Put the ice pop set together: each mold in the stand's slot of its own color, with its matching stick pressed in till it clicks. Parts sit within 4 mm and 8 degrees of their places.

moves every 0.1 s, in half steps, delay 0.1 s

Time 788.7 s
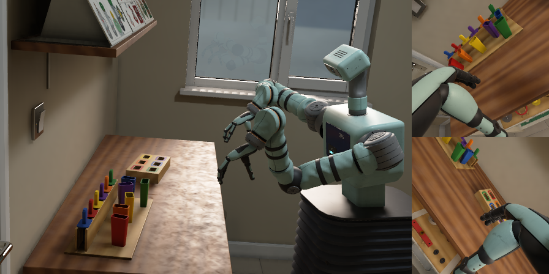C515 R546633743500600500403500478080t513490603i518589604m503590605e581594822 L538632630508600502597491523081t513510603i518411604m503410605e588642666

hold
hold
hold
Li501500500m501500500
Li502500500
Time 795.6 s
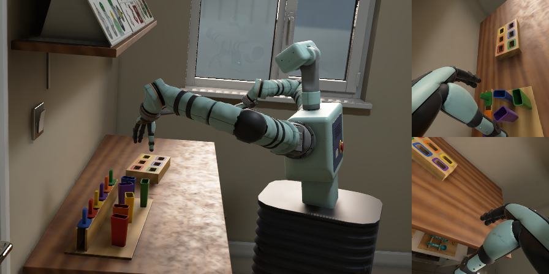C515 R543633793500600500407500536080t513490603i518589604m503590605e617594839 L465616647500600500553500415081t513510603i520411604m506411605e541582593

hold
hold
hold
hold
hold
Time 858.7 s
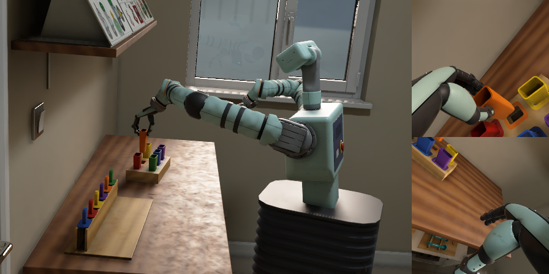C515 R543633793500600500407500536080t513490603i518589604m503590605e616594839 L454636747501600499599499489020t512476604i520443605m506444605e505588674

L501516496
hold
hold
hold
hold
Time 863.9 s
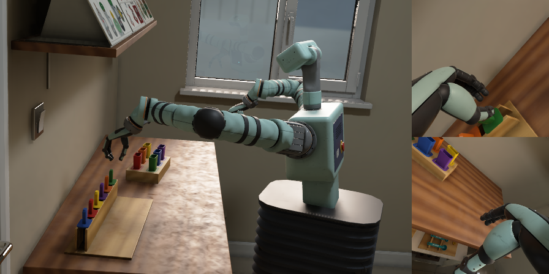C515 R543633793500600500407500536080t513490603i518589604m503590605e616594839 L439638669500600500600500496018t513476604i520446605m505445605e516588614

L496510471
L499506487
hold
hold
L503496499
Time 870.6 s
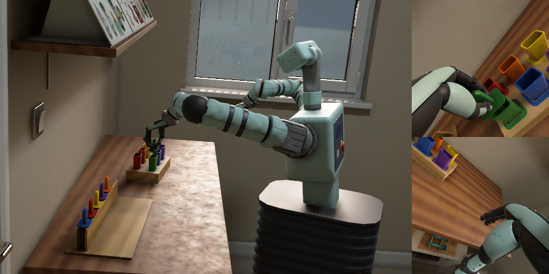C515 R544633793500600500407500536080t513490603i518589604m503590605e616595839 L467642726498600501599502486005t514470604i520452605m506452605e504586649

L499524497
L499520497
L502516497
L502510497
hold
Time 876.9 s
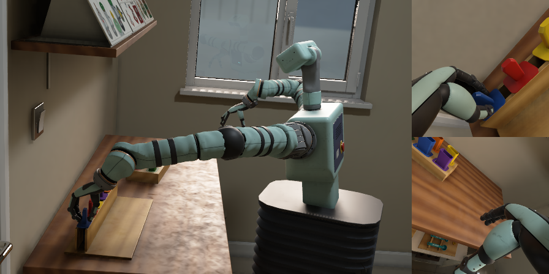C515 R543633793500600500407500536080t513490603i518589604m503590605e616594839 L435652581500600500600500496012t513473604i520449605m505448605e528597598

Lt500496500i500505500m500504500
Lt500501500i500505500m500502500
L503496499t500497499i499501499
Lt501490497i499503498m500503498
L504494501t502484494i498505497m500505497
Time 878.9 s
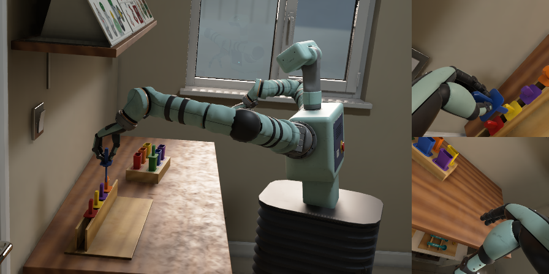C515 R543633793500600500407500536080t513490603i518589604m503590605e616594839 L443619619500600500600500496005t513469604i520452605m505451604e537582595

L525492602501504498500
L525492602
L525492602
L525492602501504498500e468490534
L523492601e467486538
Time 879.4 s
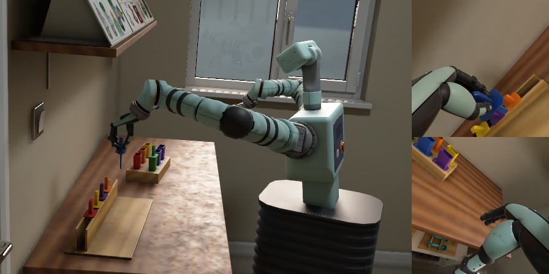C515 R543633793500600500407500536080t513490603i518589604m503590605e616594839 L449618648500600500600500494005t513469604i520452605m505451604e531581600

L523490601
L526490600502504501500
L526492600
L525492599501502498500
L525492599501502498500
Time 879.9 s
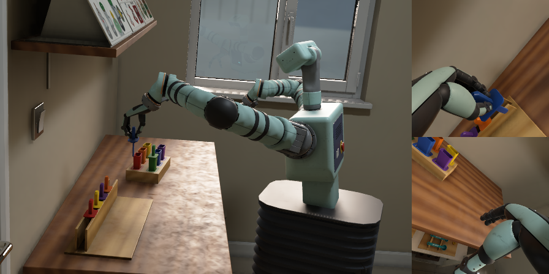C515 R543633793500600500407500536080t513490603i518589604m503590605e616594839 L455617679500600501600500491005t513469604i520452605m505451604e519577615

L525492599502504501500
L526494600
L526492600501502498500
L525492599501502498500t500487496e479482585
L525492599
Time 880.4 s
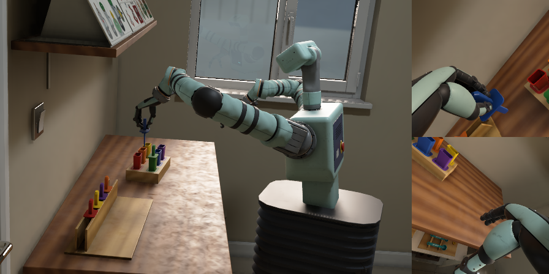C515 R543633793500600500407500536080t513490603i518589604m503590605e616594839 L461615707502600501599498489005t513469604i520452605m505451604e510573636

L525494599502502501500
L525500599
L524510596
L522524588
L518540570502502501500
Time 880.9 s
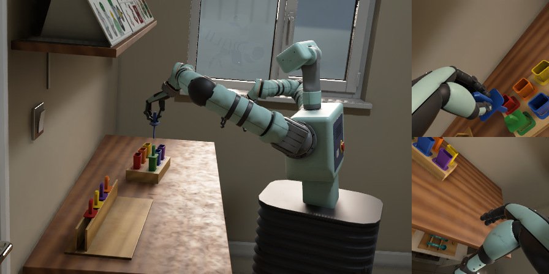C515 R543633793500600500407500536080t513490603i518589604m503590605e616594839 L466616733502600501599498488005t512469604i520452605m505451605e508572656

L512550547
L507544522
L504532505
L501516498
hold
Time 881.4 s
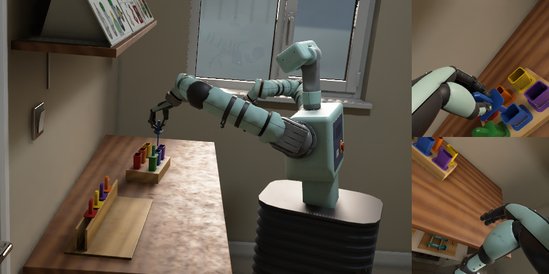C515 R543633793500600500407500536080t513490603i518589604m503590605e616594839 L469628745502600501599499487005t512469604i520452605m505451605e507578667

hold
hold
hold
L502498494
L501498491
hold
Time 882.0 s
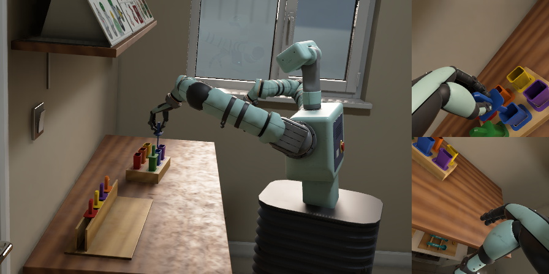C515 R543633793500600500407500536080t513490603i518589604m503590605e616594839 L469629744501600501599499487005t512469604i520452605m505451605e507578667

hold
hold
L501504498
L503514499497502501500
L504526498
L502534497498502499500
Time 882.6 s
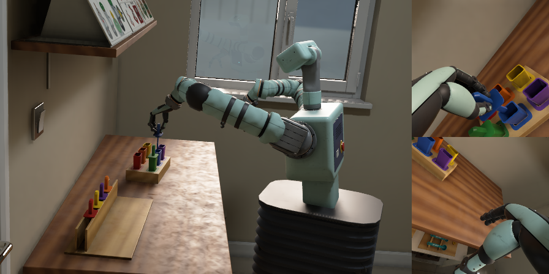C515 R543633793500600500407500536080t513490603i518589604m503590605e616594839 L469631744501600500599499486005t512469604i520452605m505451605e506580667

L501538498
L501538498500504500500
L502534497
L502532497500500500500
L501532496
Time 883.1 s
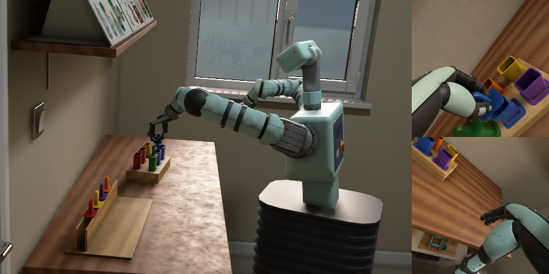C515 R543633793500600500407500536080t513490603i518589604m503590605e616594839 L469640745501600500599499484005t512469604i520452605m505452604e505584667

L499530497
L499524497
L502520497
L502514497t502486494i498506498m500505498
L502510497
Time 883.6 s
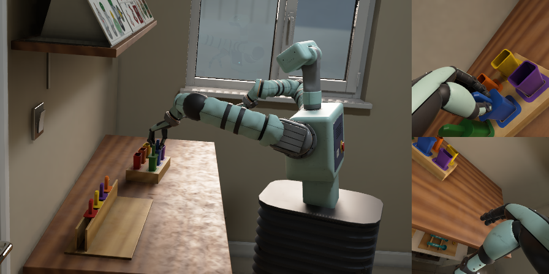C515 R543633793500600500407500536080t513490603i518589604m503590605e616594839 L469646745502600500599498485005t512469604i520452605m505452604e504587668

hold
hold
L499506497t501490497i499505499m500504499
L501502496t500497499i500502500m500502500
L502498497t500501500i500499500m500499500
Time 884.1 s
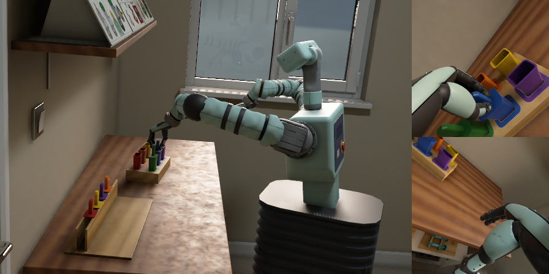C515 R543633793500600500407500536080t513490603i518589604m503590605e616594839 L469647745501600500599499485005t512469604i519452605m505451604e504588668

L501494498t500501500i500499500m500499500
L502482497t500501500i500498500m500498500
L502464497t500502500i500497500m500497500
L502440497t500502500
L499426487t500503500i500498500
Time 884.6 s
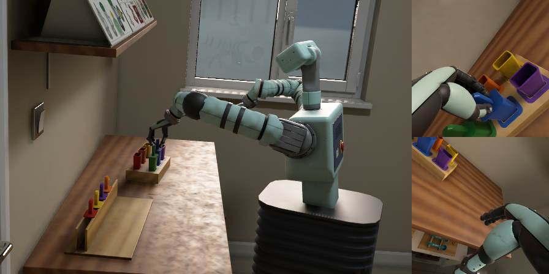C515 R543633793500600500407500536080t513490603i518589604m503590605e616594839 L469642745502600499599498485011t512472604i519449605m505448605e505584667

L490436454t501503500i500498500m500499500
L479454420m500499500
L471476400500498500500
L468492394i501499500m500499500e504498413
L471500393498496499500t500501501m500499501e507500418
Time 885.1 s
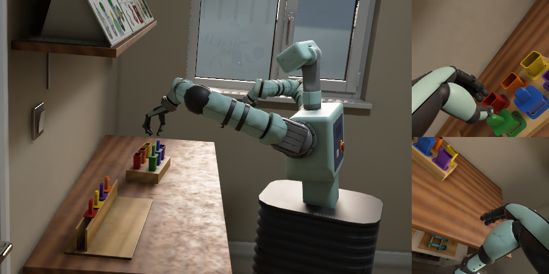C515 R543633793500600500407500536080t513490603i518589604m503590605e616594839 L465629730501600500599499485016t512475604i519446605m505447605e506579653

L472504396
L472504396500496500500
L472506396500494500500
L472506396
L472506396500496500500
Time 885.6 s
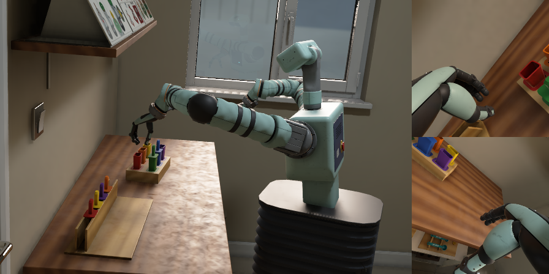C515 R543633793500600500407500536080t513490603i518589604m503590605e616594839 L457631701501600500599499489018t512476605i520446605m505445605e510581629

L470504398499494502500
L472504399499494502500
L472504396
L472504396500496500500
L472504399500494500500
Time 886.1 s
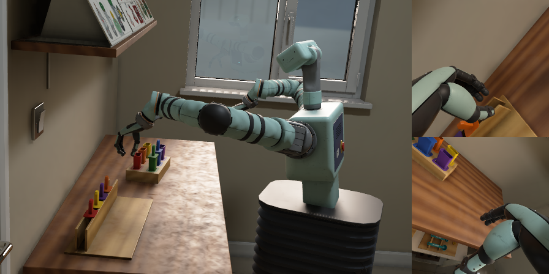C515 R543633793500600500407500536080t513490603i518589604m503590605e616594839 L448633669500600500600500493018t512476605i520446605m505445605e521584609

L472504399
L472506399499498502500
L471508400499498502500
L474510410
L480514423500498500500
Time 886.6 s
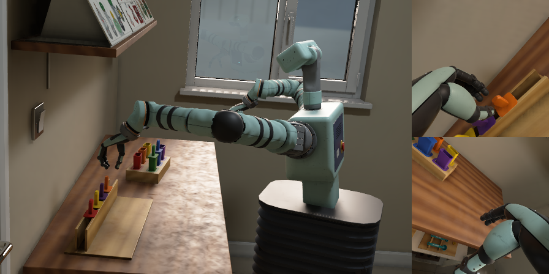C515 R543633793500600500407500536080t513490603i518589604m503590605e616594839 L441635643500600500600500496018t512476605i520446605m505446605e527586602

L487516445e504500498
L494514469
L498504489
L501498498
hold
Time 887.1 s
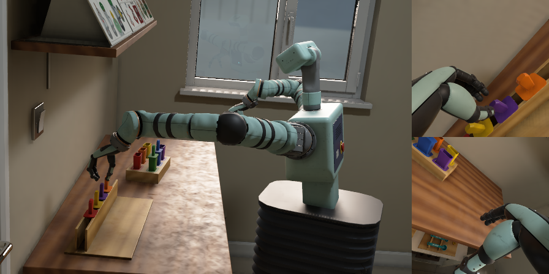C515 R543633793500600500407500536080t513490603i518589604m503590605e616595839 L437640630500600500600500496018t512476605i520446605m505446605e528587600

hold
hold
hold
L504498505
hold
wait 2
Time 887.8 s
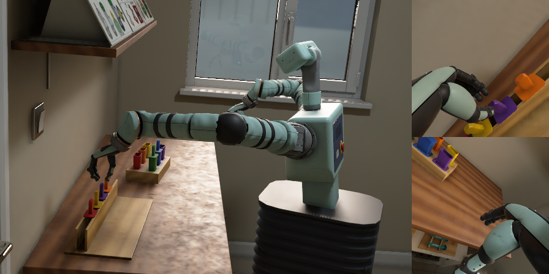C515 R543633793500600500407500536080t513490603i518589604m503590605e616595839 L437640631500600500600500497018t512476605i520446605m505446605e528587600

L503510499
L502524501
L502536501
L503540499t501498500
L503534499i500501500m500502500
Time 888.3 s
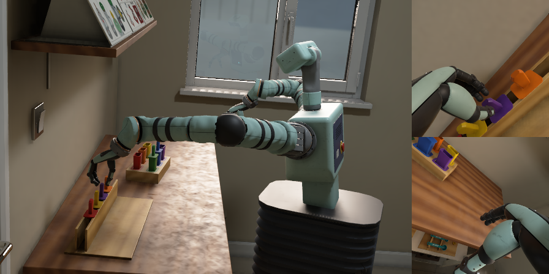C515 R543633793500600500407500536080t513490603i518589604m503590605e616595839 L437647631501600500600499496018t512476605i520446605m505446605e527589601

L503522499t500496500i500502500m500503500
L503512499t500494500i500505500m500505500
Lt500494500m500505500
L502498501499500502500t500494500i500505500m500506500
Lt500499499i500505500m500501499
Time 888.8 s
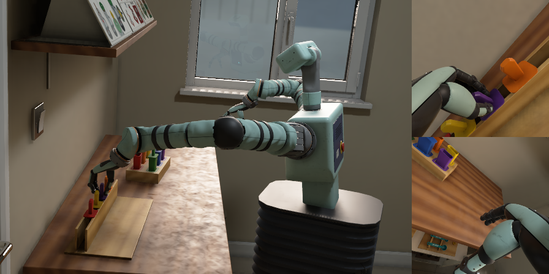C515 R543633793500600500407500536080t513490603i518589604m503590605e616595839 L437652631500600500600500497008t513470605i521450605m505450606e527590601

Lt500495499i499501500m500502499
Lt501489496i499503498m500504497
L503494499t501486495i498504498m500506497
L503482499
L503466499i499505498
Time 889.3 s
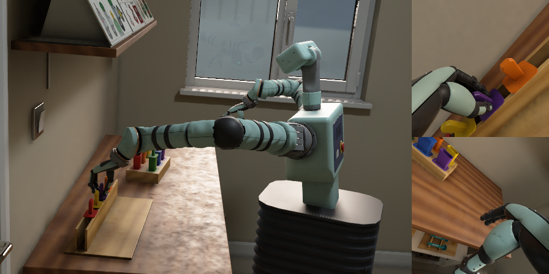C515 R543633793500600500407500536080t513490603i518589604m503590605e616595839 L437652631500600500600500497005t513469605i520451605m505451605e527590601

L503444499t501489497i499506498
L503422502
L507408512
L509404526
L516418552t501487495i499506498m500507497
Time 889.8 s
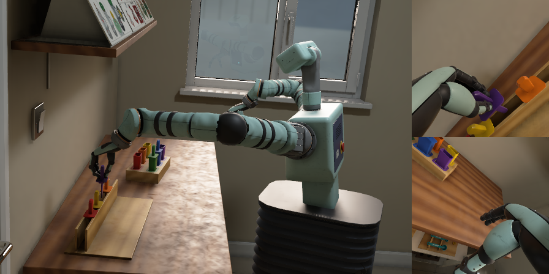C515 R543633793500600500407500536080t513490603i518589604m503590605e616595839 L437633632500600500600500497005t513468605i520451605m505451605e529585601

L523438576t501486494i499507497
L527458591t501484494i499508497m499508497
L529472600500502500500e476484532
L530482602e472484537
L531488601501502498500e469488542
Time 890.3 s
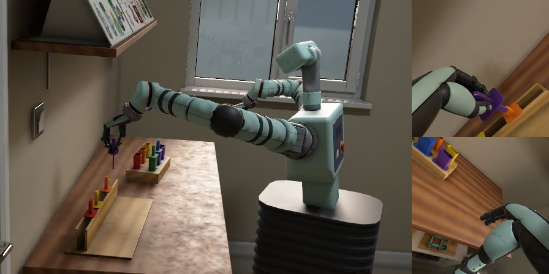C515 R543633793500600500407500536080t513490603i518589604m503590605e616595839 L443620653499600499600500496005t513468605i521451605m505451605e525582606

L531492601
L532492602500504500500
L531490601502504501500
L531490601502504501500
L531492601
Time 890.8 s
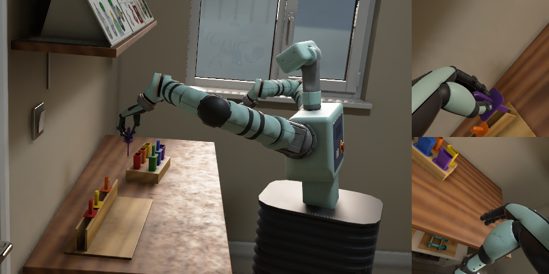C515 R543633793500600500407500536080t513490603i518589604m503590605e616594839 L450618681500600500600500494005t513468605i521451605m505451606e517578618

L531490601501504498500
L531490601e477486576
L531492601502504501500e482484580
L530492598
L532490599502502501500
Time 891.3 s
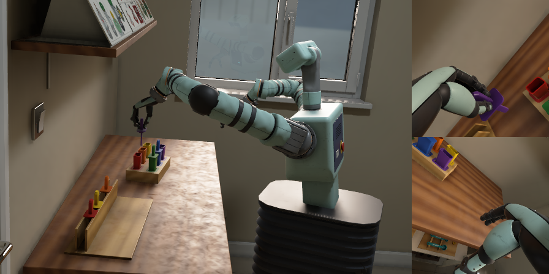C515 R543633793500600500407500536080t513490603i518589604m503590605e616594839 L458617713500600500600500490005t513468605i521451605m505451606e509574642

L531490601502504501500
L529492600
L530494598500502500500
L530498598
L530508598502502501500
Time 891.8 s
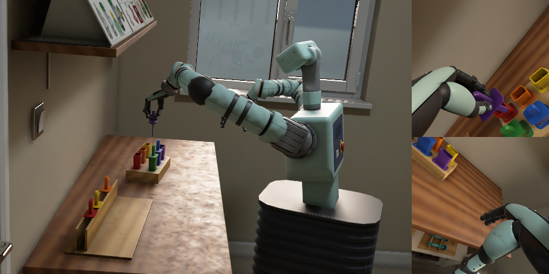C515 R543633793500600500407500536080t513490603i518589604m503590605e616594839 L465615739500600500599500488005t513468605i521451605m505451606e508573663

L529522590
L522538571
L515550549502502501500
L508546524
L503534507
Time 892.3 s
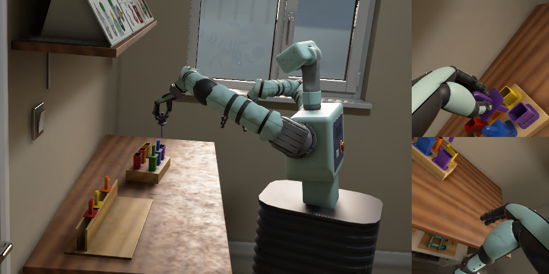C515 R543633793500600500407500536080t513490603i518589604m503590605e616594839 L471625762500600500599500487005t513468605i521451605m505451606e512580686

L501516498
L502502497502500501500
hold
hold
hold
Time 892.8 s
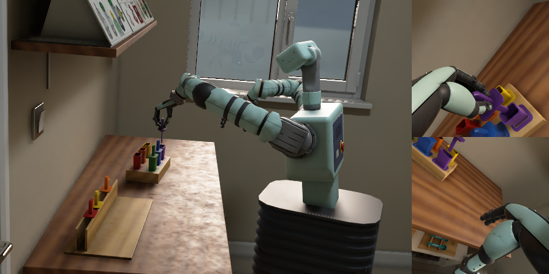C515 R543633793500600500407500536080t513490603i518589604m503590605e616594839 L471629763500600500599500487005t513468605i521451605m505451606e511581686

hold
L502496494
L501496491
hold
hold
hold
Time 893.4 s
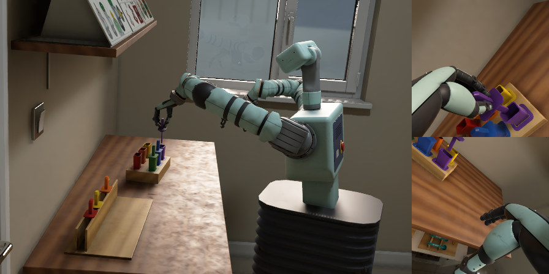C515 R543633793500600500407500536080t513490603i518589604m503590605e616594839 L471629762500600501599500487005t513468605i521451605m505451606e511581685

L502504497499502502500
L502514497499506502500
L502526497497508501500
L502534497496508502500
L501538498498506503500
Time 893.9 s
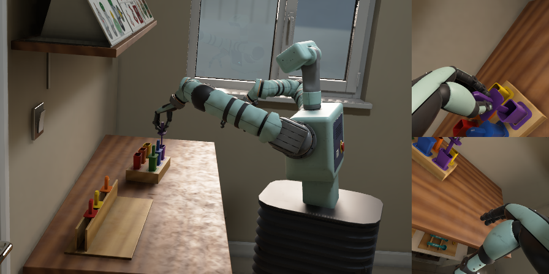C515 R543633793500600500407500536080t513490603i518589604m503590605e616594839 L471634762499600499598501483005t513468605i521451605m505451606e510583685

L502538497499506502500e497516505
L504532498e499512502
L502526497e497518508
L502524497
L502528497
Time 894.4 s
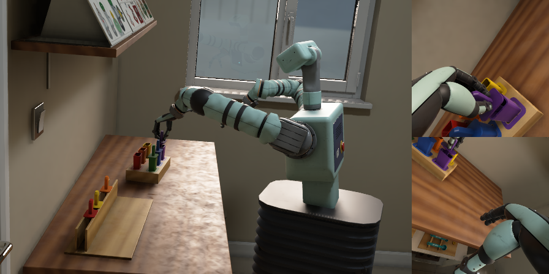C515 R544633793500600500407500536080t513490603i518589604m503590605e616594839 L472643762497600498598502479005t513468605i521451605m505451605e509587685

L499526497
L499520497
L499514497
L501512496
hold
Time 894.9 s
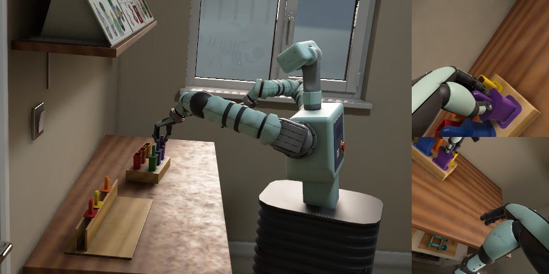C515 R544633793500600500407500536080t513490603i518589604m503590605e616595839 L471646762497600498598502479004t513468605i521451605m505451605e509589685

hold
hold
L499508497t500492498i499504499m500504499
L499504497t500499500i500500501m500501500
L501500496t500501500i500499500m500499500
L501494496t500501500i500498500m500498500
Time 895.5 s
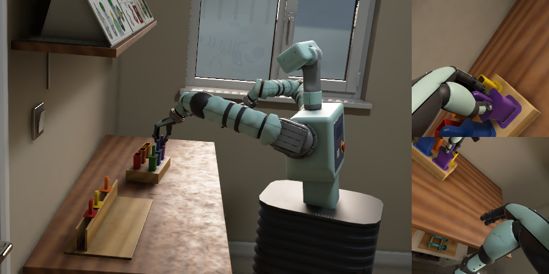C515 R543633793500600500407500536080t513490603i518589604m503590605e616595839 L471646762498600498598502479006t513469605i521451605m505451606e509589685

L501484496t500502499i500498499m500498499
L502468497t500502500i500497500m500497500
L504444498t500506500i500495500m500495500
L501428491t500505500i500497500m500497500
L494436459
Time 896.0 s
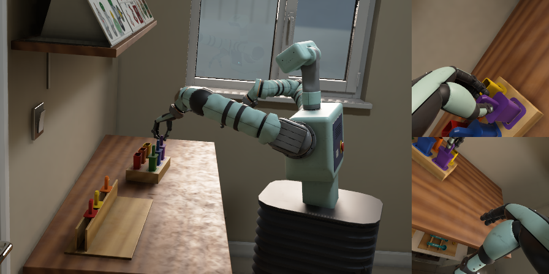C515 R543633793500600500407500536080t513490603i518589604m503590605e616594839 L471638762498600498598502479016t513474605i521446605m505446605e510584684

L485450427i499500500
L478468408500498500500
L477486399
L478496398
L479500396498498499500
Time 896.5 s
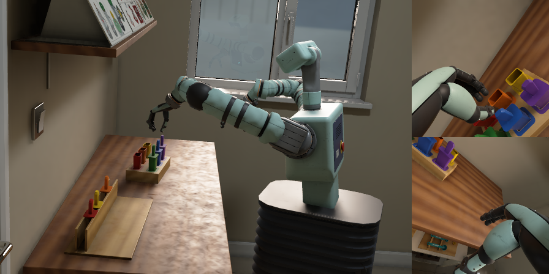C515 R543633793500600500407500536080t513490603i518589604m503590605e616594839 L467629744497600498598503480018t513476605i520445605m505446605e506578666

L479504396499496497500e500500411
L478504398e506500412
L478504398500496500500
L478502398500494500500
L478502398499494497500
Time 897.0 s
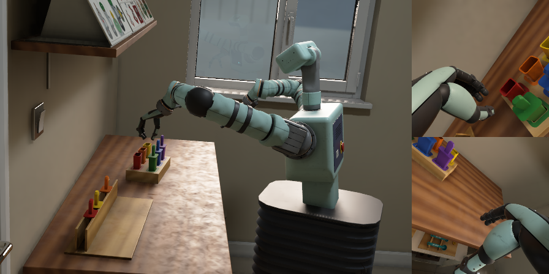C515 R543633793500600500407500536080t513490603i518589604m503590605e616594839 L461630713497600499598503483018t513476605i520445605m505446605e509579635

L478502398
L479504399498496499500
L479504399500494500500
L478502400501494498500
L478502400
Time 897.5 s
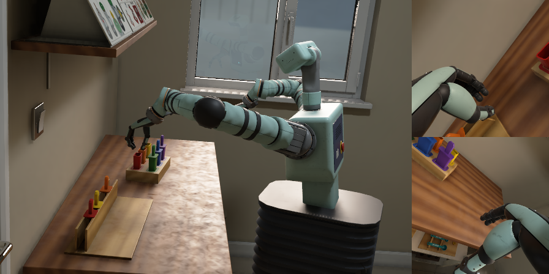C515 R543633793500600500407500536080t513490603i518589604m503590605e616595839 L455631687498600499599502487018t513476605i520445605m505446605e515581618

L478502400500496500500
L478502400500494500500
L478502400500494500500
L480502402500496500500
L480502402500496500500e528498473
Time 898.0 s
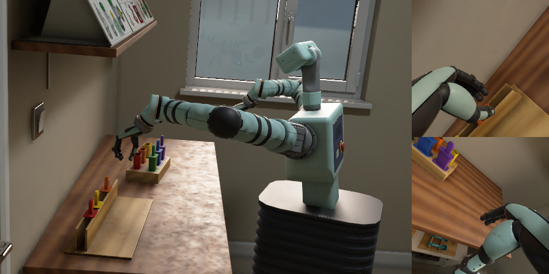C515 R543633793500600500407500536080t513490603i518589604m503590605e616595839 L449633659499600500600501491018t513476605i520445605m505446605e526584604

L478502400500496500500
L478502400500496500500
L480504402498496499500
L480502402500496500500
L478502400
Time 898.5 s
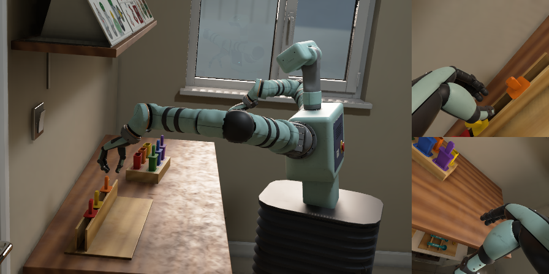C515 R543633793500600500407500536080t513490603i518589604m503590605e616594839 L443634632500600500600500494018t513476605i520445605m505446605e533584597

L480504402500498500500
L480504404
L482508413
L485512427
L490512450497498501500
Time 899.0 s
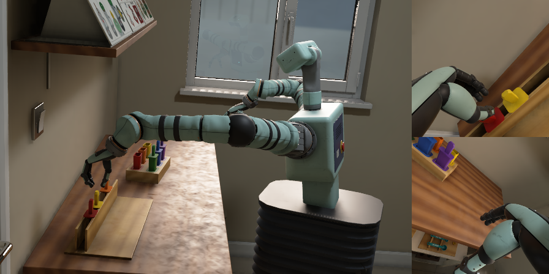C515 R543633793500600500407500536080t513490603i518589604m503590605e616594839 L437637603500600501600500496018t513476605i520445605m505446605e533587596

L495512472
L500506490
hold
hold
hold
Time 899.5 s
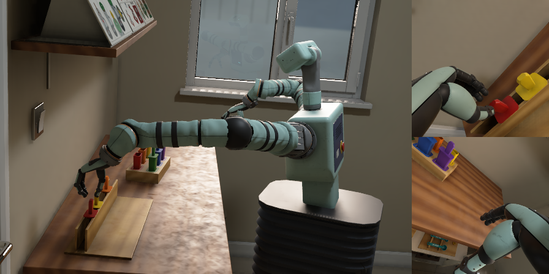C515 R543633793500600500407500536080t513490603i518589604m503590605e616594839 L436640597500600500600500497018t513476605i520445605m505446605e532589597

hold
L504496505
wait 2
L503498502
L503510502
L503522499
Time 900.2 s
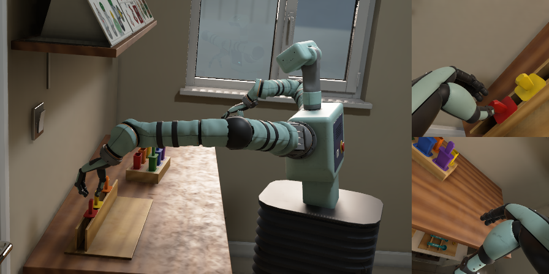C515 R543633793500600500407500536080t513490603i518589604m503590605e616594839 L436640598500600500600500497018t513476605i520445605m505446605e532588597

L503534499
L502540501t500498500i500502500m501502500
L503534499t500496499i500501500
L503522499t500497500i500502500
L503512502t500495500i500505500m500505500
